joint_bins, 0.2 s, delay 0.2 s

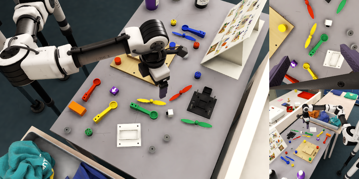R joints 58 104 -84 98 104 -94 -13, 748 -62 185, 0 0 -100, 81 -58 0, 105. Torso joints 538. Base. Camera 939 -442 896, -29 40 -87, 87 48 -7

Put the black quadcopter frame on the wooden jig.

100 119 119 92 119 133 79 243 128 128 128 128
